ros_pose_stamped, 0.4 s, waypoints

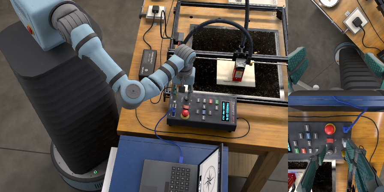R 306 -470 1028, -2 -2 -100, -71 71 0, 45. L 552 212 1126, 0 0 -100, 0 -100 0, 120. Camera -251 -1058 2184, 31 48 -82, 80 -60 -5
right_pose: {position: {x: 0.3063, y: -0.4703, z: 1.0279}, orientation: {x: 0.383, y: -0.924, z: 0.004, w: 0.010}}
right_gripper: {position: 0.0449}
left_pose: {position: {x: 0.5519, y: 0.2120, z: 1.1264}, orientation: {x: -1.000, y: 0.000, z: 0.000, w: 0.001}}
left_gripper: {position: 0.1200}

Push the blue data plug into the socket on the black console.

right_pose: {position: {x: 0.3160, y: -0.4768, z: 1.0417}, orientation: {x: 0.383, y: -0.924, z: 0.004, w: 0.010}}
left_pose: {position: {x: 0.5518, y: 0.2119, z: 1.1264}, orientation: {x: -1.000, y: 0.000, z: 0.000, w: 0.000}}
